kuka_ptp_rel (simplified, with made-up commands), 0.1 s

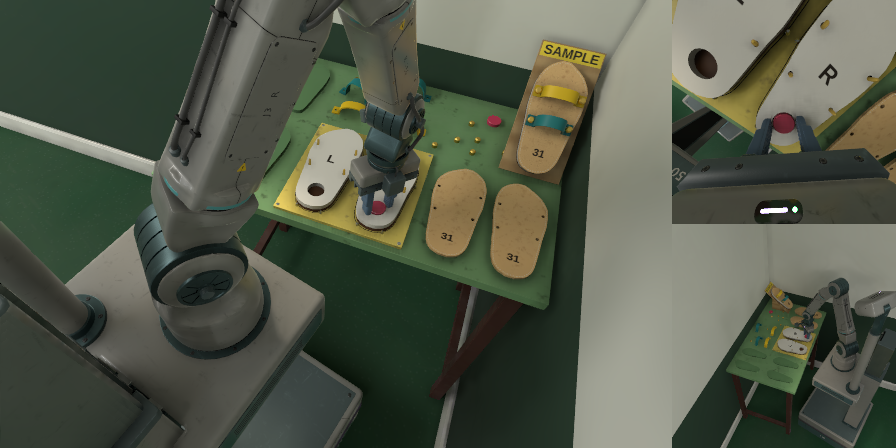R joints 31 22 16 135 -15 24 -59, 392 -96 39, 0 0 -100, 84 -54 0, 35. Torso joints 479. Base. Camera -94 -294 700, 50 29 -82, 55 -84 3

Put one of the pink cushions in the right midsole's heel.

GRIP(39.3)
